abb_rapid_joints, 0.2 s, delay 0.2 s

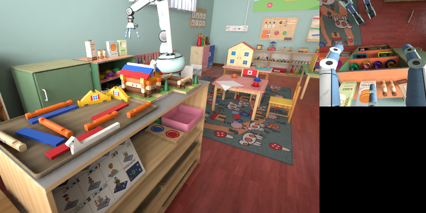R joints 6 -5 117 1 61 -37, 347 -37 1110, 0 0 -100, 87 49 0, 142, tips 0 -82 147, 71 41 147, -71 41 146. Torso joints 281. Base. Camera -147 2049 1197, 8 -92 -40, -100 -9 1
MoveAbsJ [6.4,-4.8,117.0,1.2,60.6,-36.5], vmax, fine, tool0;
g_MoveTo 142.1;
Set_thumb [0.0,-82.4,146.5];
Set_index [71.2,40.8,146.8];
Set_middle [-71.3,40.7,146.3];
Set_torso [281.0];
Set_base [0.0,0.0,0.0];

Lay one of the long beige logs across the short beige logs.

MoveAbsJ [6.4,-4.7,116.9,1.3,60.6,-36.5], vmax, fine, tool0;
Set_thumb [0.0,-82.1,146.7];
Set_index [71.2,40.5,146.3];
Set_middle [-71.2,40.6,146.3];
Set_base [91.0,18.9,14.5];
